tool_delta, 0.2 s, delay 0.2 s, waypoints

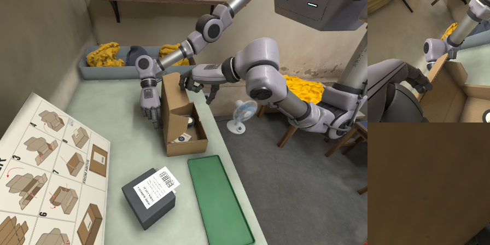R -72 503 521, 16 97 -15, 12 -17 -98, 84, tips 15 -3 124, 25 96 125, 5 96 125, -11 40 66, -27 37 60. L 65 323 470, -22 97 12, 84 25 -47, 77, tips 15 0 124, 24 -89 126, 5 -96 125, -11 -40 66, -27 -38 60. Base. Camera 566, 5 70 71, 100 -7 0

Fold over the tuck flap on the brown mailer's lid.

R500500500500500500499t499500500i500500500m500501500r500500501l500500500 L488497553507500499499t500499500i501494500m500507501r500500499l500500499 B500500500
